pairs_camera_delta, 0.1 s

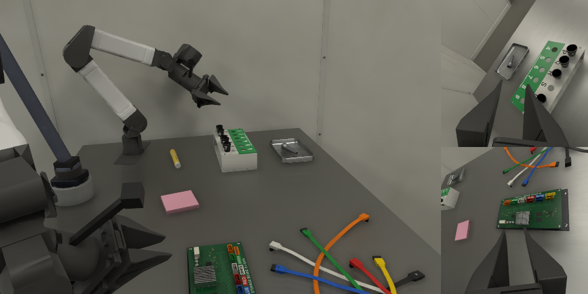R -86 143 504, 65 34 68, 40 61 -69, 29. L 3 -153 1085, 81 57 -13, -59 78 -20, 38. Camera 1268, -4 -93 -35

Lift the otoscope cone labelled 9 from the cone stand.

R: position x=+1 y=-4 z=+14 rotation rx=-4.3 ry=-2.6 rz=-2.4 | L: position x=+1 y=+1 z=-5 rotation rx=+3.5 ry=+4.6 rz=-1.0
